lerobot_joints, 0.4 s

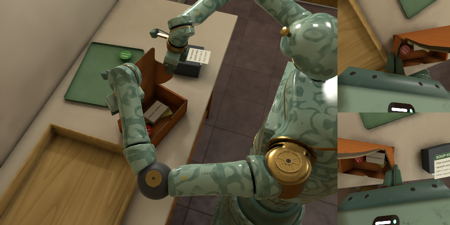R joints 118 22 -109 95 -107 87 35, 522 -78 180, 18 2 -98, 18 -98 2, 2. L joints 89 31 -69 86 -144 119 -22, 573 161 181, 16 -8 -98, -55 -84 -2, 2. Torso joints 322. Base. Camera 180 672 1071, 24 -53 -82, -91 -42 0
{"right_j1.pos": 118.2, "right_j2.pos": 22.2, "right_j3.pos": -109.3, "right_j4.pos": 95.2, "right_j5.pos": -106.8, "right_j6.pos": 86.7, "right_j7.pos": 34.6, "right_grip.pos": 2, "left_j1.pos": 89.4, "left_j2.pos": 31.4, "left_j3.pos": -69.2, "left_j4.pos": 86.4, "left_j5.pos": -143.6, "left_j6.pos": 119.3, "left_j7.pos": -22.2, "left_grip.pos": 2, "t1.pos": 321.9, "forward.pos": 0.0, "left.pos": 0.0, "turn_left.pos": 0.0}

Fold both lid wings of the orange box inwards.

{"right_j1.pos": 117.8, "right_j2.pos": 18.2, "right_j3.pos": -108.9, "right_j4.pos": 96.3, "right_j5.pos": -111.9, "right_j6.pos": 88.9, "right_j7.pos": 60.7, "right_grip.pos": 0, "left_j1.pos": 88.9, "left_j2.pos": 32.2, "left_j3.pos": -70.8, "left_j4.pos": 94.3, "left_j5.pos": -145.7, "left_j6.pos": 116.6, "left_j7.pos": 6.0, "left_grip.pos": 0, "t1.pos": 321.4, "forward.pos": 0.2, "left.pos": 0.1, "turn_left.pos": 0.0}
